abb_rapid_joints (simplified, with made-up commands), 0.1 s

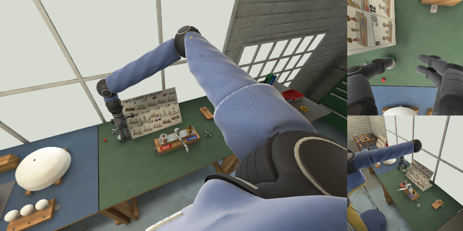R joints 95 26 -117 99 -66 2 -5, 744 -94 129, -2 0 -100, -98 22 3, 60, tips 0 -42 168, 15 40 169, -15 40 169. Torso joints 881. Base. Camera 125 -52 848, 58 -40 -71, -57 -82 0
MoveAbsJ [95.4,25.7,-116.7,99.4,-65.5,2.1,-4.6], v10, fine, tool0;
g_MoveTo 59.7;
Set_thumb [0.0,-41.8,167.8];
Set_index [15.2,40.3,169.2];
Set_middle [-15.2,40.4,169.2];
Set_torso [880.9];
Set_base [0.0,0.0,0.0];

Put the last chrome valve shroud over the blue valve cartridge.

MoveAbsJ [93.5,21.8,-116.3,92.0,-64.4,2.4,-7.3], v400, fine, tool0;
Set_thumb [0.0,-42.2,167.9];
Set_index [15.2,40.2,169.3];
Set_middle [-15.2,40.3,169.3];
Set_base [0.0,0.1,0.0];
